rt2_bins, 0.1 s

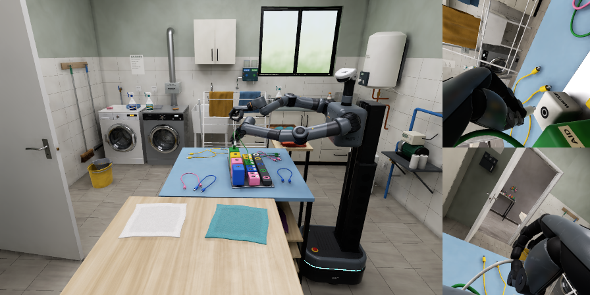R 785 25 311, 44 3 -90, 89 -17 43, 0, tips 18 36 108, 24 51 110, 6 45 63, -14 43 56. L 773 -13 138, 54 5 -84, -8 100 1, 0, tips 14 -41 124, 23 -47 124, 6 -51 125, -13 -48 121. Base. Camera 680 1746 736, 10 -94 -34, -99 -11 0

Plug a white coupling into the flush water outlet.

0 128 128 128 128 128 128 255 128 128 128 128 128 128 128 128 128 128 128 128 128 129 126 137 131 128 255 128 128 128 128 128 128 128 128 128 128 128 128 128 128 128
